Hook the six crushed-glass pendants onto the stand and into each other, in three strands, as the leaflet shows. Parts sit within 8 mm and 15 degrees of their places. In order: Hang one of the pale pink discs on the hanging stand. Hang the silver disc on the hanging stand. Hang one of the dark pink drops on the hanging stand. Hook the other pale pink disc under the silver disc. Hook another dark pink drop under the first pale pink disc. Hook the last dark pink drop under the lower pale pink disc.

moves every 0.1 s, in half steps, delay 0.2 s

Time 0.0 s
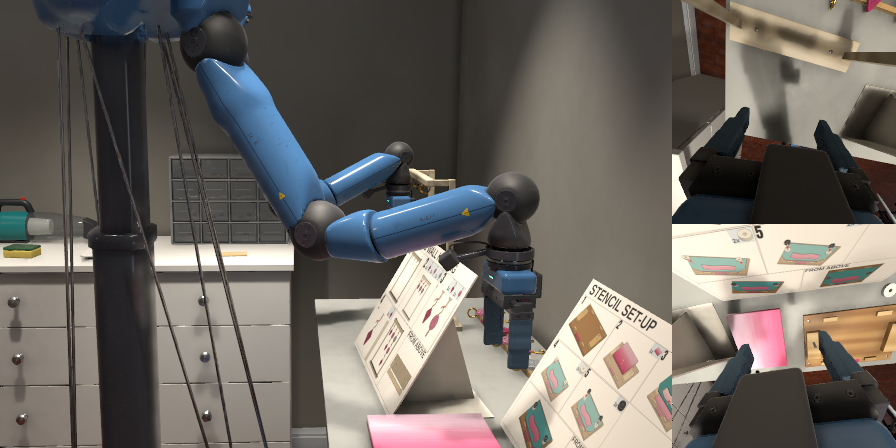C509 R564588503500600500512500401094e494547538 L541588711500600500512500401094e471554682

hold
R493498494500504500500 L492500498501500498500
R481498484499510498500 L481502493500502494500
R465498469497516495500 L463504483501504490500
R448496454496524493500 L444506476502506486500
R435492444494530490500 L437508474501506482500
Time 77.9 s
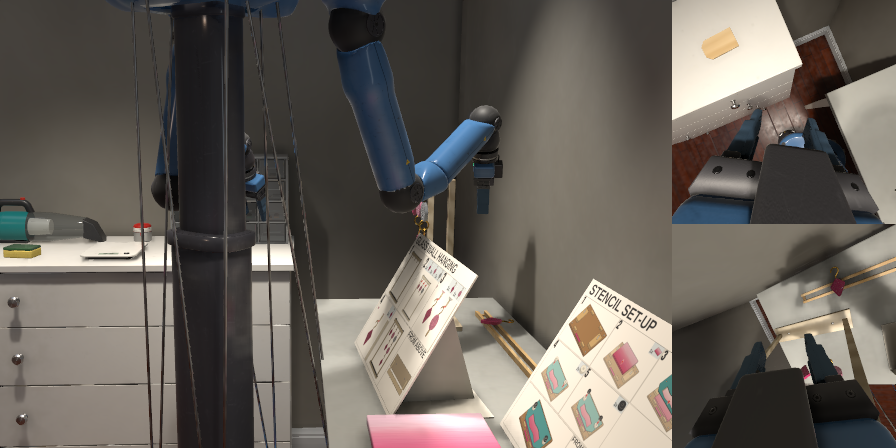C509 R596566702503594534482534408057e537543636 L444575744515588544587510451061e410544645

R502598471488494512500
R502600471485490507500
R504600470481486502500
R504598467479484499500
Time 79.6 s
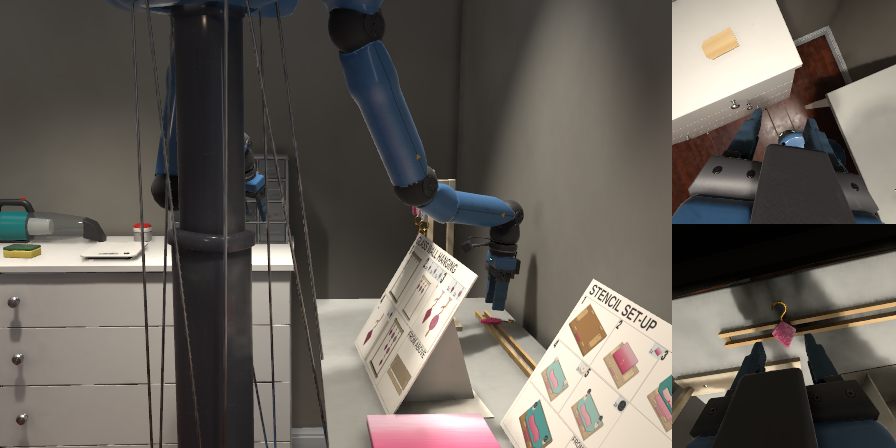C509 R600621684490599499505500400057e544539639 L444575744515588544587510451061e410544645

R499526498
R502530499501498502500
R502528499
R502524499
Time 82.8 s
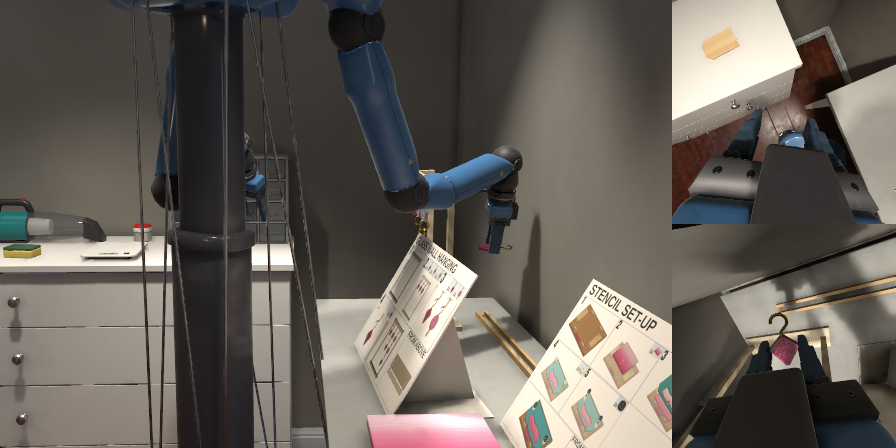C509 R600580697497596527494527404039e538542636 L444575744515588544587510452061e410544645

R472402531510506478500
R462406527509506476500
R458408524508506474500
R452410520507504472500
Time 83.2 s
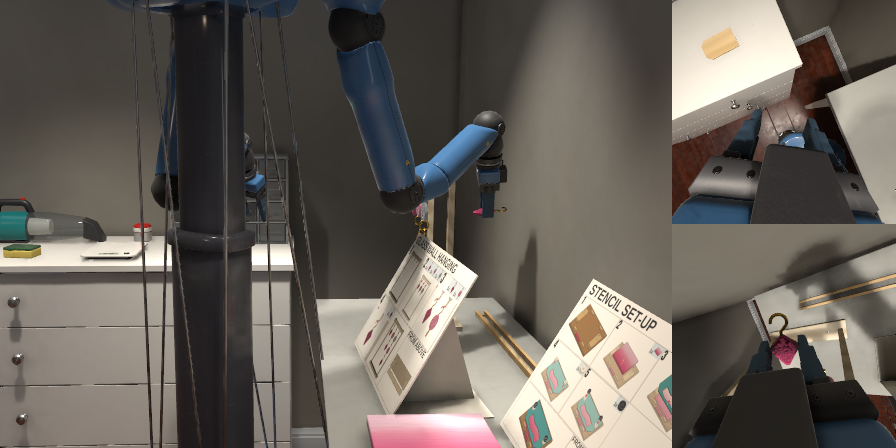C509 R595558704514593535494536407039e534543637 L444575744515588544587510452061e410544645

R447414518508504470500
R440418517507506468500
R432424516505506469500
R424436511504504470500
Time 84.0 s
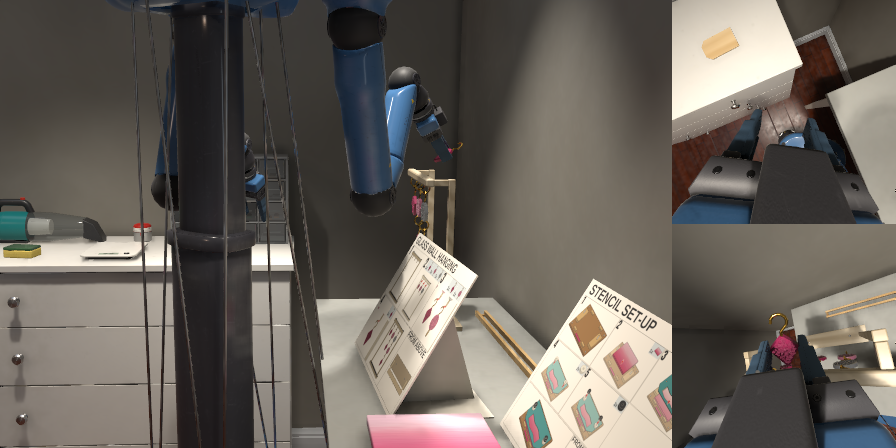C509 R566526710556573540506545411039e516546638 L444575744515588544587510452061e410544645

R415540489491506476500
R430562486488506475500
R443578482487506477500
R458588482488506479500
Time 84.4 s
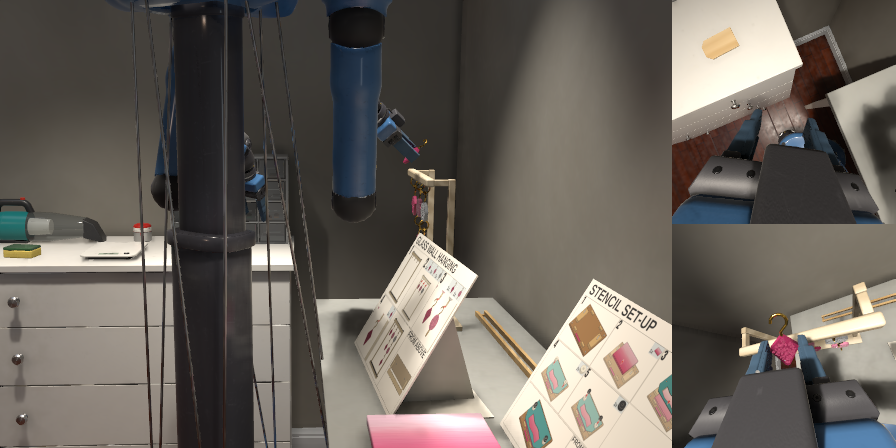C509 R546531708572562533510538408039e509548627 L444575744515588544587510452061e410544645

R472594482488506479500
R481598482489506481500
R486600484488506484500
R492598484488504484500
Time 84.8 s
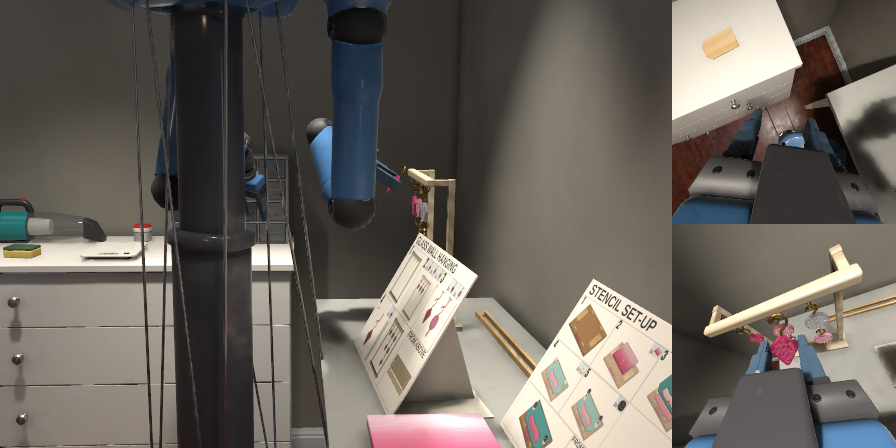C509 R537551704583550524511527404039e510549617 L444575744515588544587510451061e410544645

R498600481488504484500
R504600480488506484500
R509598481488504484500
R516596482490504483500
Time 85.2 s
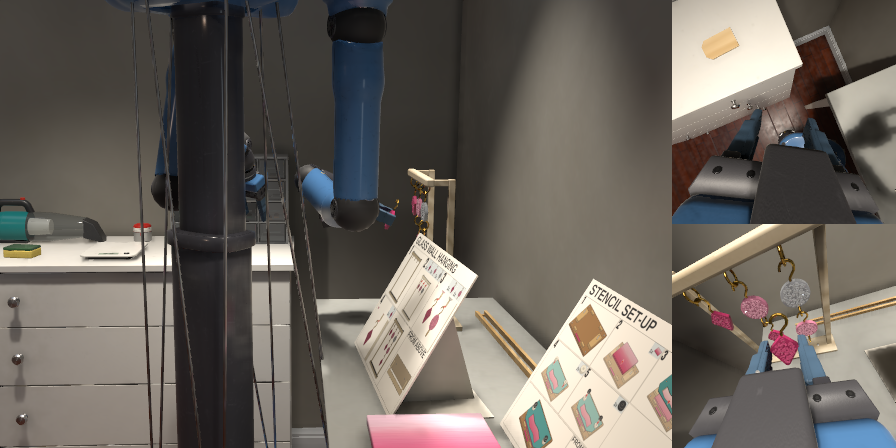C509 R536573700590540516510517402039e510549615 L444575744515588544587510451061e410544645

R524596480490504483500
R532590483488504484500
R536584483488506484500
R533564485491504486500
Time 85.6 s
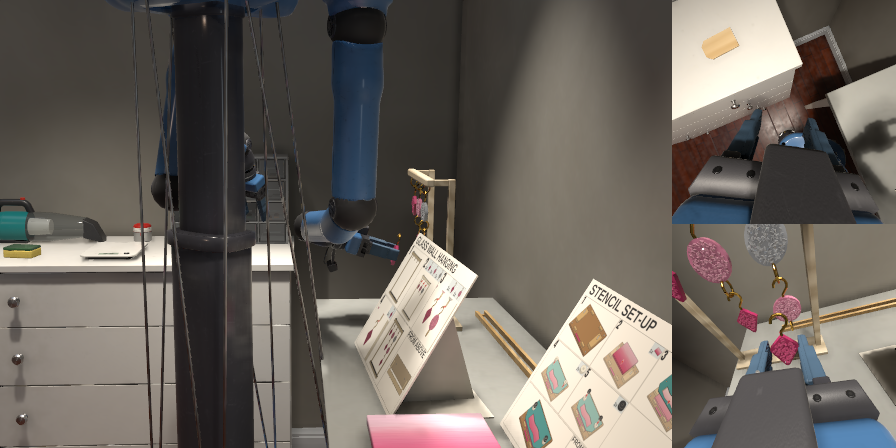C509 R541595695596527510508508401039e508549621 L444575744515588544587510451061e410544645

R525544488494502492500
R516528492496502495500
R508516494496502497500
R503506496
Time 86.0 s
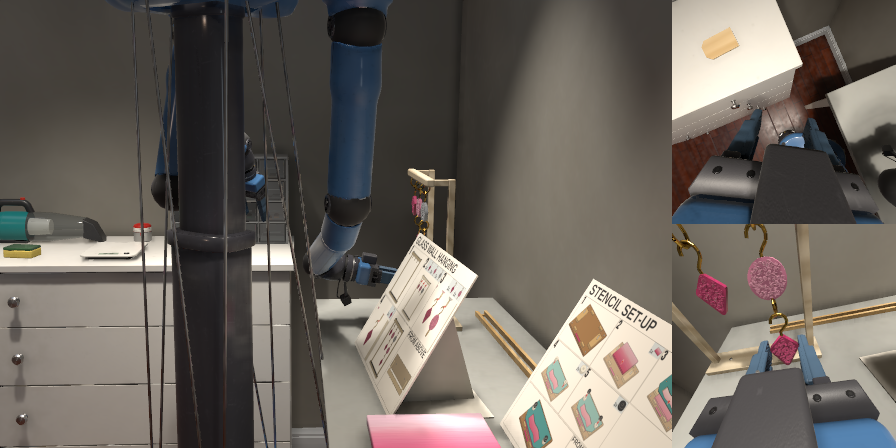C509 R547608693598518506506501400039e506548629 L444575744515588544587510451061e410544645

hold
hold
hold
R504498500507500501500
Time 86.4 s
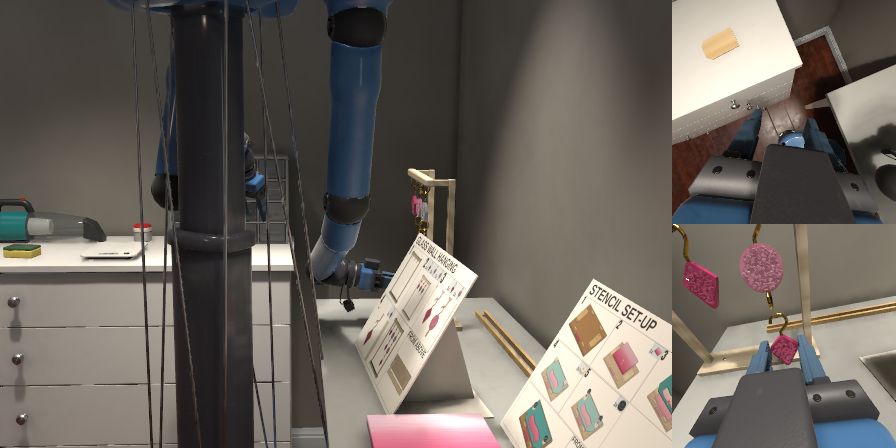C509 R548609692598517505505500400039e506548630 L444575744515588544587510451061e410544645

R511494499515500500500
R515492500524502500500
R517490499529502500500
R519490498530502499500
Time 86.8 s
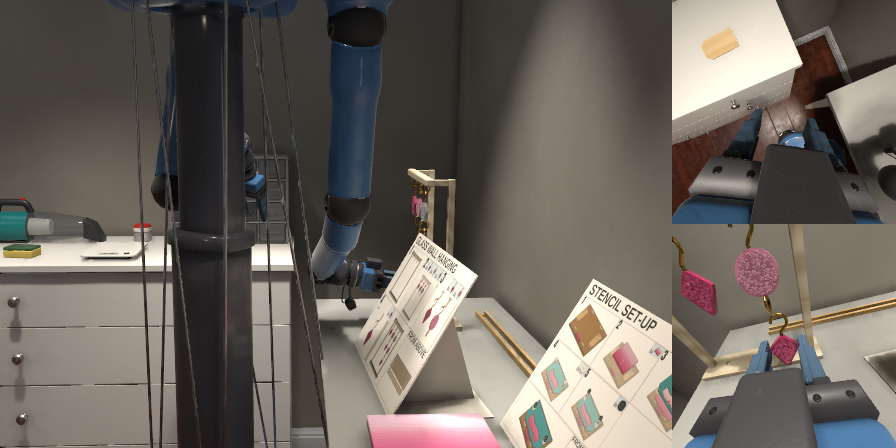C509 R550608692598517506505511401039e507548628 L444575744515588544587510451061e410544645

R519490498529502500500
R520490504526500499500
R520492510520500500500
R513496518
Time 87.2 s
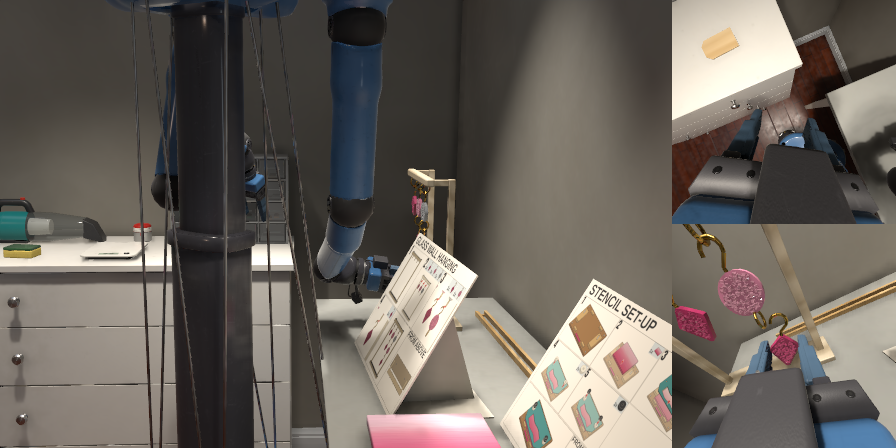C509 R555606692598515509503533406039e508549624 L444575744515588544587510451061e410544645

R504500522497500499500
R499504516488500499500
R498504505485500500500
R498504501483498501500
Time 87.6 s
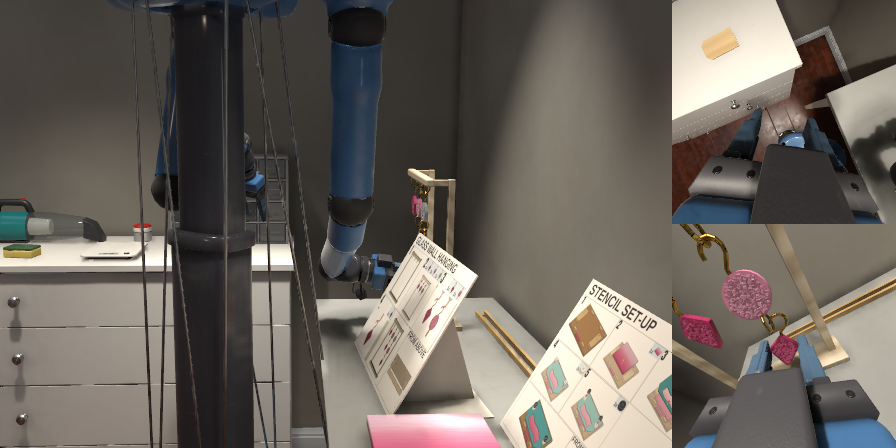C509 R556606696598515509503532405039e508548629 L444575744515588544587510451061e410544645

R499504498482498500500
R501504497484498499500
R500504496484498499500
R500504496484500499500
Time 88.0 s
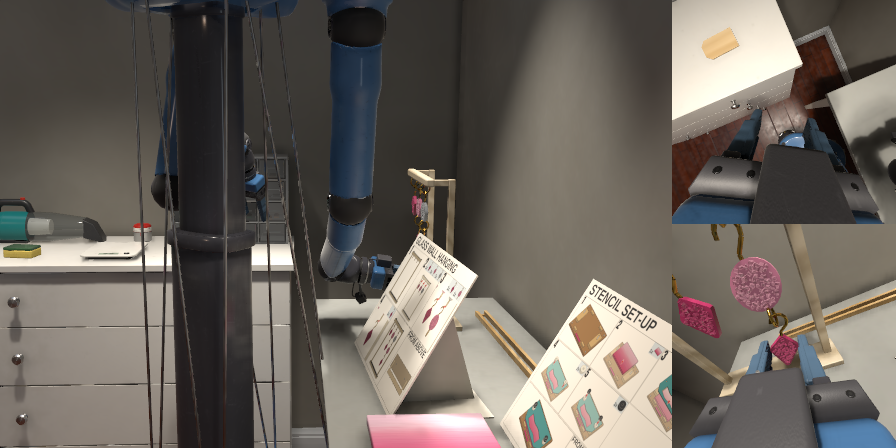C509 R556607696598516508505520402039e508548630 L444575744515588544587510451061e410544645

R500504496484500499500
R500504496485500500500
R499502494485500500500
R499500494488498499500
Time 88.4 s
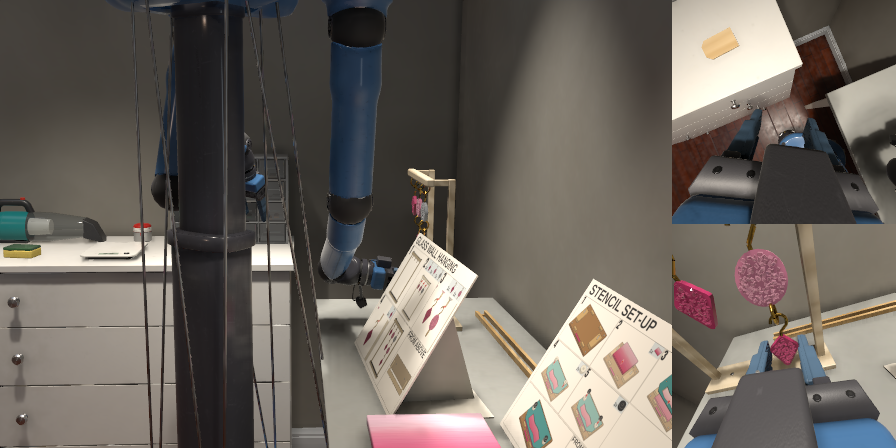C509 R556608695598516506505508400039e508548630 L444575744515588544587510451061e410544645

R500500496491498500500
hold
hold
R500500500500500500514
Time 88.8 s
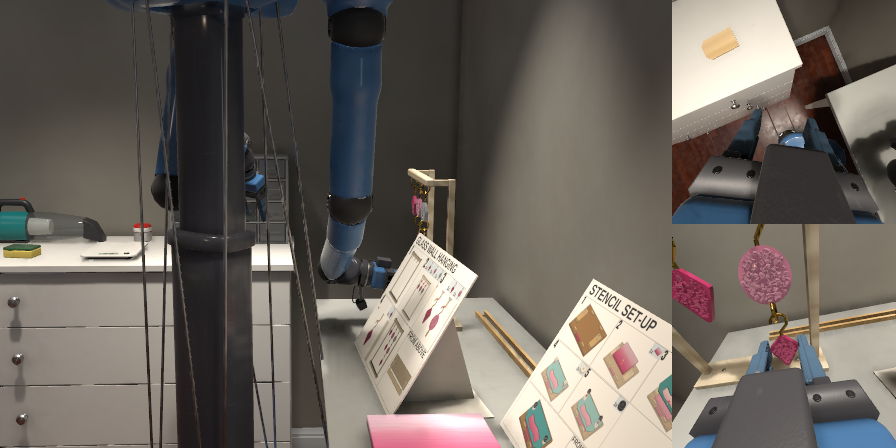C509 R556608694598516506506501400039e508548630 L444575744515588544587510451061e410544645

hold
hold
hold
R497500499
R484498499
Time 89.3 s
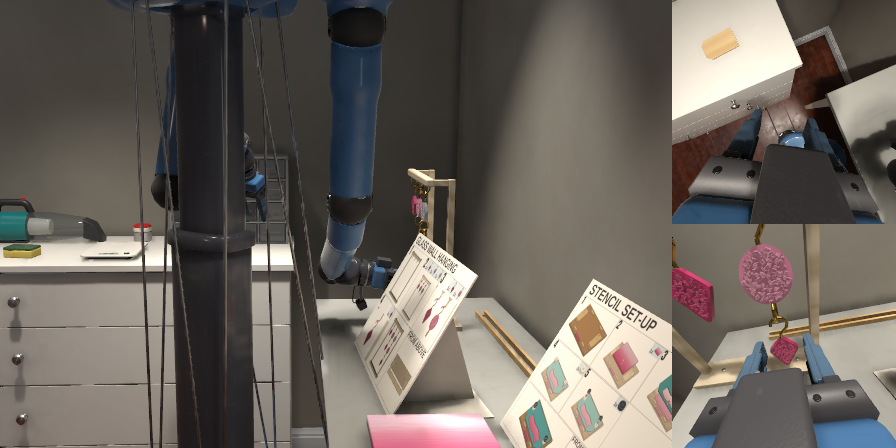C509 R556608694598516506506501400053e508548630 L444575744515588544587510451061e410544645

R469496499
R452488500
R438476505500500500517
R439456515
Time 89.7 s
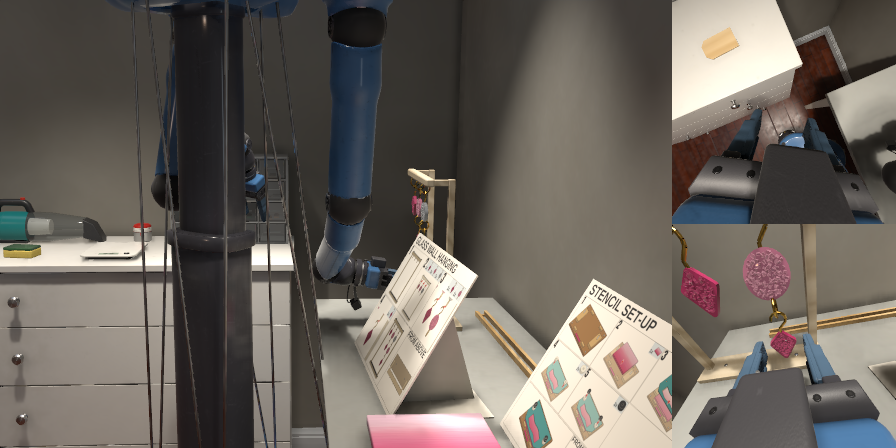C509 R549607694598516506506501400053e507548629 L444575744515588544587510451061e410544645

R449436528500502500525
R464440528
R476456520499500498519
R486470513
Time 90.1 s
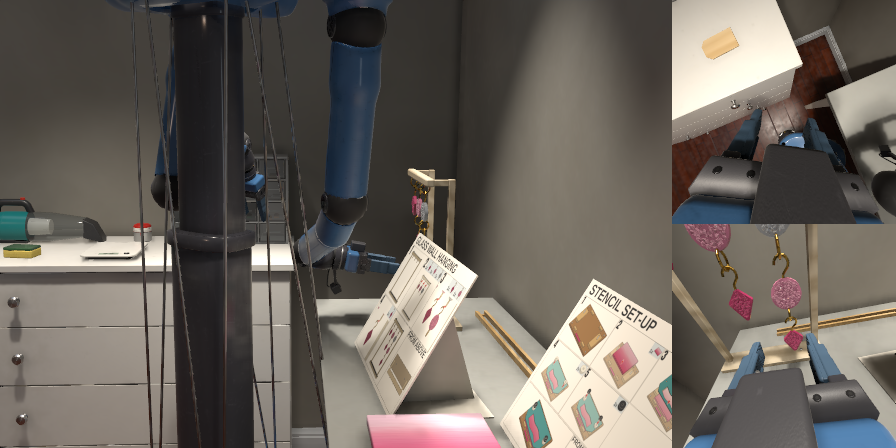C509 R538596699598517506506501400076e505548629 L444575744515588544587510451061e410544645

R493482508
R497492504
hold
hold
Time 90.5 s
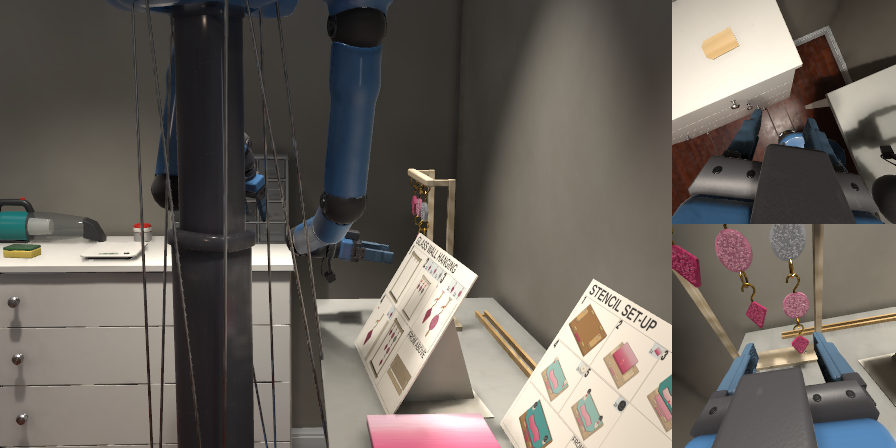C509 R536591701599516506506500400080e504548630 L444575744515588544587510451061e410544645

hold
hold
hold
hold
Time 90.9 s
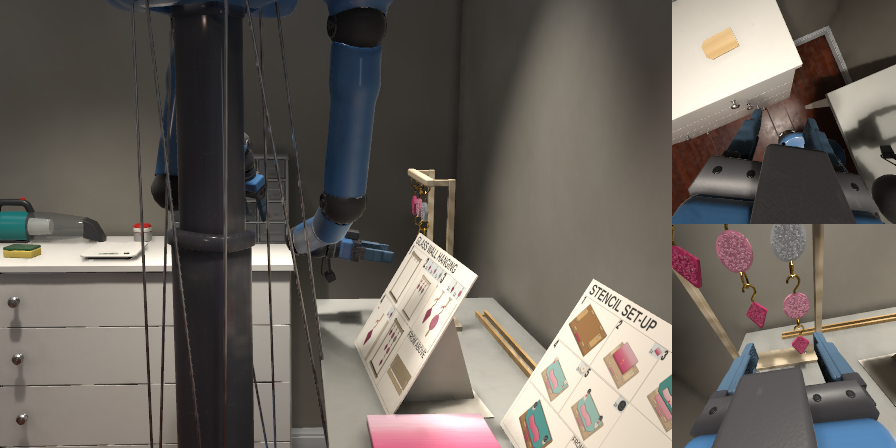C509 R536591701599516506506500400080e504548630 L444575744515588544587510451061e410544645

hold
hold
hold
hold
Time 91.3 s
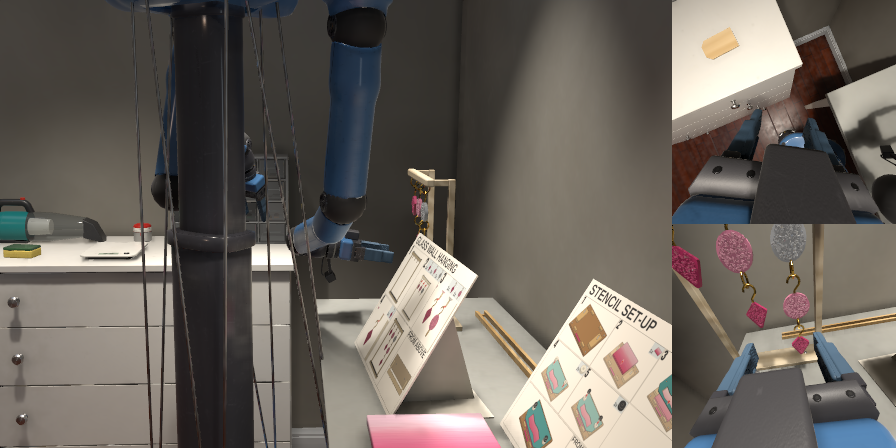C509 R536591701599516506506500400080e504548630 L444575744515588544587510451061e410544645

done
